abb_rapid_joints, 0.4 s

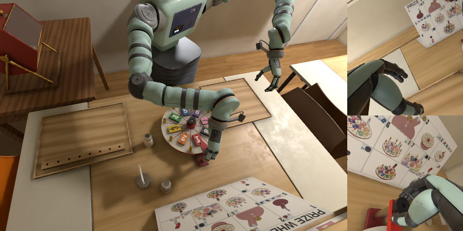R joints 69 56 -45 83 79 -123 131, 638 -355 128, 0 -1 -100, 52 -85 1, 30, tips 12 16 104, 19 58 106, 3 59 106. L joints 114 55 -101 97 -107 39 -128, 596 43 192, -9 -28 -96, -94 33 -1, 57, tips 13 -4 104, 18 -74 105, 4 -74 105. Torso joints 164. Base. Camera 684 -635 706, -37 42 -83, 68 73 7
T_ROB_R: MoveAbsJ [69.3,55.9,-44.7,82.7,79.3,-122.7,131.3], vmax, fine, tool0;
T_ROB_R: g_MoveTo 29.9;
T_ROB_R: Set_thumb [11.7,16.2,104.3];
T_ROB_R: Set_index [18.6,58.3,106.1];
T_ROB_R: Set_middle [3.4,59.0,105.7];
T_ROB_L: MoveAbsJ [114.1,55.2,-100.7,97.4,-106.7,39.2,-128.4], vmax, fine, tool0;
T_ROB_L: g_MoveTo 57.4;
T_ROB_L: Set_thumb [12.7,-4.2,104.3];
T_ROB_L: Set_index [17.7,-74.2,105.0];
T_ROB_L: Set_middle [3.7,-74.3,105.4];
Set_torso [163.8];
Set_base [0.0,0.0,0.0];

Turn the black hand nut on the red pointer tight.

T_ROB_R: MoveAbsJ [59.2,65.5,-37.1,90.6,73.8,-85.3,73.7], vmax, fine, tool0;
T_ROB_R: g_MoveTo 41.6;
T_ROB_R: Set_thumb [12.6,11.9,104.4];
T_ROB_R: Set_index [17.6,66.8,104.9];
T_ROB_R: Set_middle [3.1,66.0,105.0];
T_ROB_L: g_MoveTo 57.9;
T_ROB_L: Set_thumb [12.8,-4.2,104.2];
T_ROB_L: Set_index [17.6,-74.4,105.0];
T_ROB_L: Set_middle [3.8,-74.5,105.4];
Set_base [-0.1,-0.1,0.0];
